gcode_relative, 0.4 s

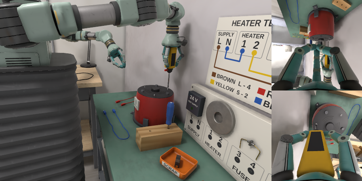R 653 -64 315, 5 1 -100, -90 43 -4, 40, tips 0 -31 146, 24 13 146, -22 11 146. L 477 153 267, 25 -72 -64, 71 59 -39, 0, tips 0 7 146, 6 -4 147, -7 -4 147. Base. Camera 149 -770 481, 39 85 -35, 92 -40 5

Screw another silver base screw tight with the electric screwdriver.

T1 G91 G1 X-0.4 Y0.1 Z-11.3 A0.3 B0.1 C-0.3 S24.7
T2 G91 G1 X-0.6 Y-0.1 Z0.3
